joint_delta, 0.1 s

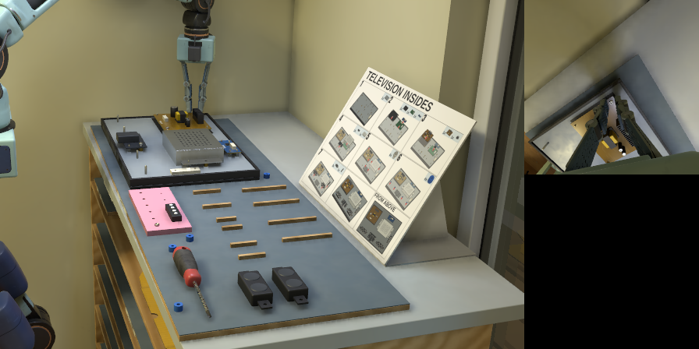R joints -42 57 -19 60 18 67 -46, 576 344 71, -1 0 -100, 94 -35 -1, 17. Torso joints 397. Base. Camera 60 -1646 644, 32 88 -35, 95 -32 4

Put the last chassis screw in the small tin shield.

R500484499495495519502500 B500500500
